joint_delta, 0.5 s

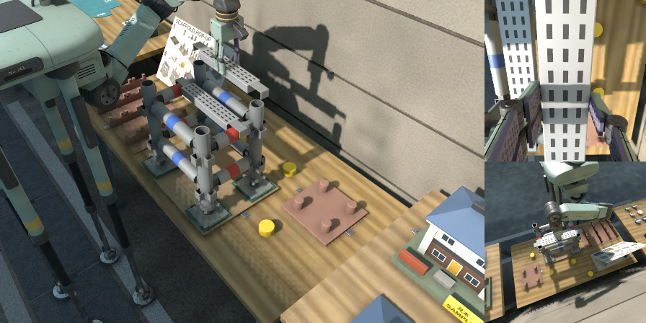R joints -12 120 63 93 56 111 1, 533 -296 1115, 1 0 -100, 99 -10 1, 49. Torso joints 602. Base. Camera -209 -1124 1770, 50 52 -69, 72 -69 0

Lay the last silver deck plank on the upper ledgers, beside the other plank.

R489491438688430433311490 B500500500
